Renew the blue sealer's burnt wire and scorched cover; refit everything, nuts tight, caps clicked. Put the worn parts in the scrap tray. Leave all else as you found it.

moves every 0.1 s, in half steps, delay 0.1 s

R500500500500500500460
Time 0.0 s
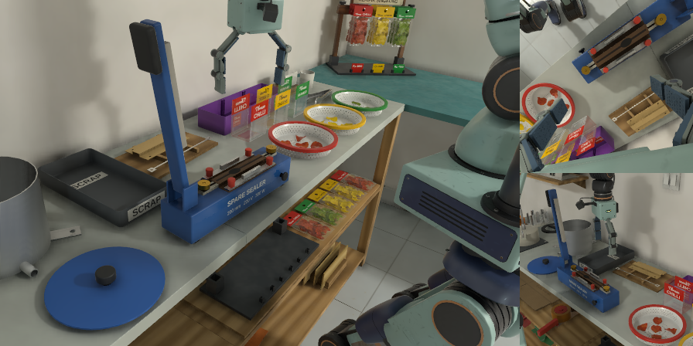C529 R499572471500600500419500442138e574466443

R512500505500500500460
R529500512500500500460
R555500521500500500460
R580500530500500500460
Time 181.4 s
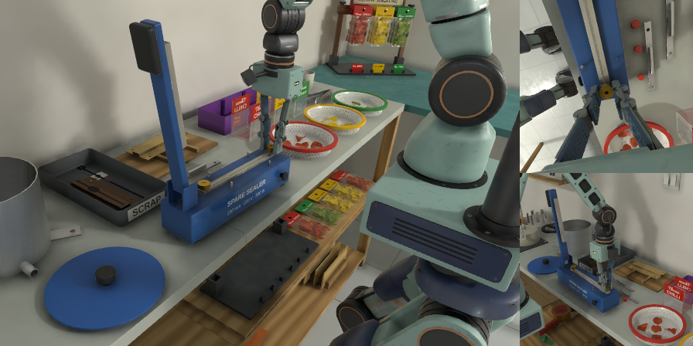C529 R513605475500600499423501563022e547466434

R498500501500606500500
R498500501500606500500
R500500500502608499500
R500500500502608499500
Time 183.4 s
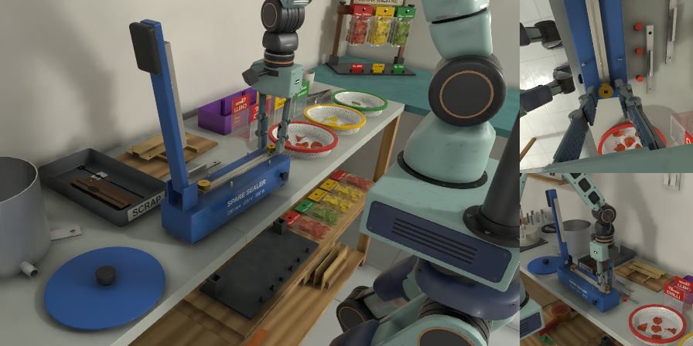C529 R513605475500600500408500540033e548466433

R500500500500392500500
R500500500500392500500
R500500500500392500500
R501500502500392500500
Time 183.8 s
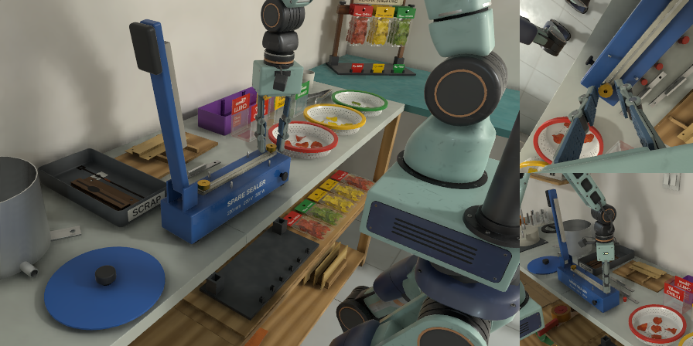C529 R512605475500600501408500460033e551465437

R500500500500392500500
R500500500500392500500
R500500500500392500500
R502500499499392498500
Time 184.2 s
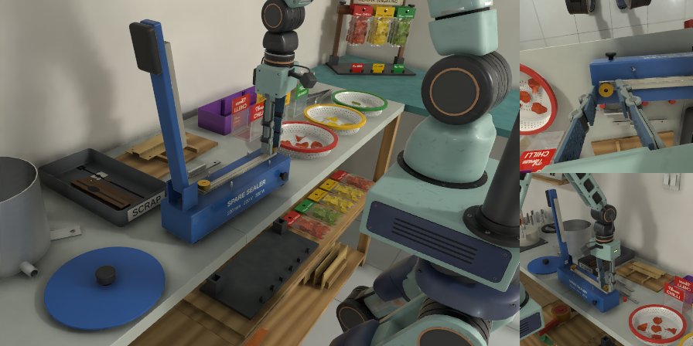C529 R512605475500600501467500406033e555465441

R502500499499392498500
R500500500500392500500
R500500500500392500500
R500500500500392500500
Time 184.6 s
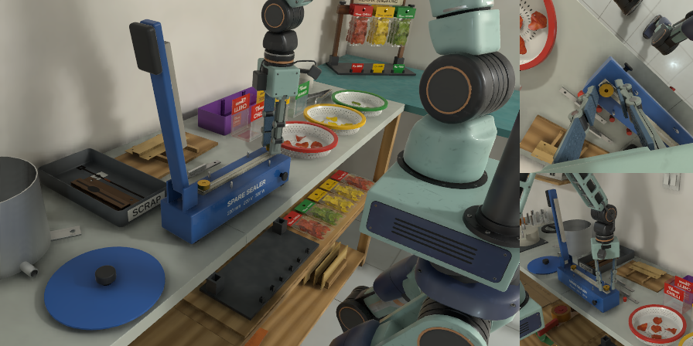C529 R512605475500600500537500407033e558465445

R498500501500392500500
R501500502500394500500
R500500500500394500500
R500500500500392500500
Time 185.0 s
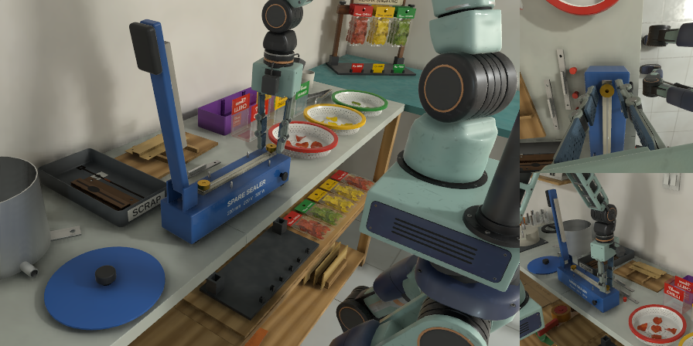C529 R512605475500600500597500474033e561466449

R500500500500392500500
R500500500500392500500
R500500500500392500500
R502500499500396500500
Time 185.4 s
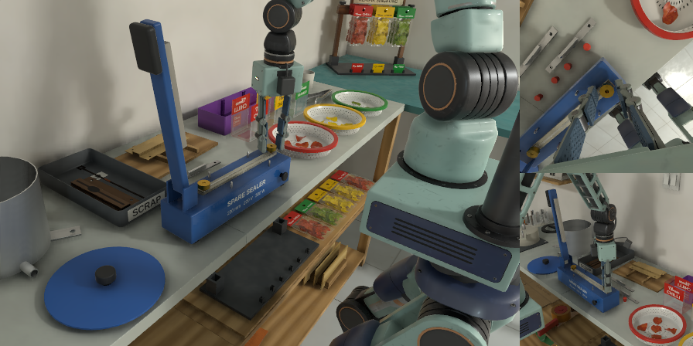C529 R512604475500600501585500553033e565467454

R502500499500416500500e524512532
R500500500500440500500
R498502501498468501500e516512523
hold
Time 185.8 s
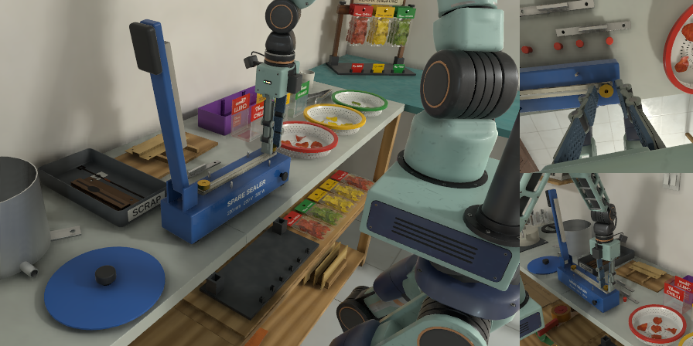C529 R513604475500600501545499589033e570469460

R500500500500500500500
hold
R500500500500506500486
R500500500500540500500
